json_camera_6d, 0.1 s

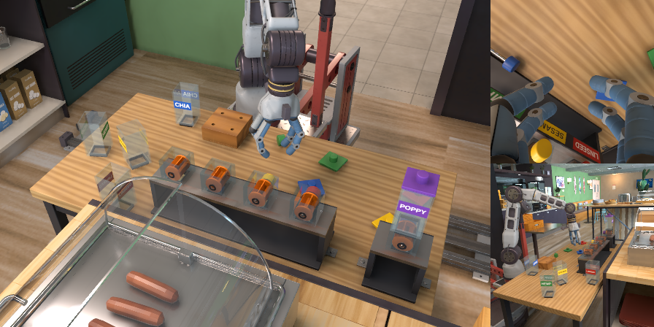R 74 -40 1190, -4 83 56, 96 -13 26, 43, tips 18 -30 146, 18 29 146, -18 29 146, -18 -29 146. Base. Camera 865, -1 -76 -65
{"arm": {"position": [0.074, -0.040, 1.190], "rotation": [-0.288, -0.550, 0.784, 0.957, -0.128, 0.261], "gripper": 0.043, "thumb": [0.018, -0.030, 0.146], "index": [0.018, 0.029, 0.146], "middle": [-0.018, 0.029, 0.146], "ring": [-0.018, -0.029, 0.146]}, "base": [0.000, 0.000, 0.000]}

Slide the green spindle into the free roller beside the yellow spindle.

{"arm": {"position": [0.075, -0.047, 1.206], "rotation": [-0.451, -0.510, 0.732, 0.891, -0.210, 0.403], "gripper": 0.044, "thumb": [0.018, -0.030, 0.146], "index": [0.018, 0.030, 0.146], "middle": [-0.018, 0.030, 0.146], "ring": [-0.018, -0.030, 0.146]}, "base": [0.000, 0.000, 0.000]}
